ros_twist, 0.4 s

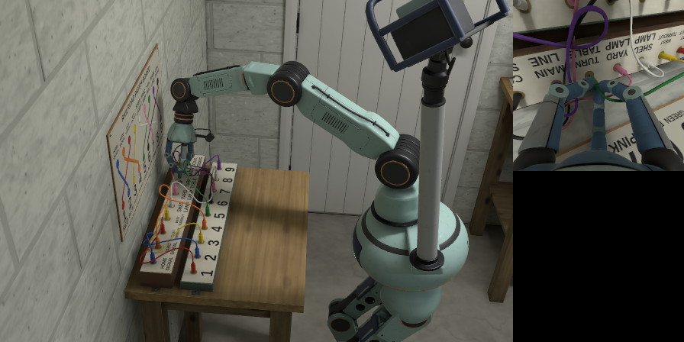R 629 -124 107, 7 35 -93, 58 74 33, 6, tips 0 -16 148, 7 5 146, -6 5 146. Base. Camera 253 1469 1239, 7 -82 -57, -100 -9 2

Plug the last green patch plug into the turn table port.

twist: {linear: {x: 0.009, y: 0.004, z: -0.016}, angular: {x: 0.00, y: 0.00, z: 0.00}}
gripper: {position: 0.000}
thumb: {thumb_x: 0.000, thumb_y: 0.000, thumb_z: 0.000}
index: {index_x: 0.000, index_y: 0.000, index_z: 0.000}
middle: {middle_x: 0.000, middle_y: 0.000, middle_z: 0.000}
cmd_vel: {linear: {x: 0.000, y: 0.000}, angular: {z: 0.000}}
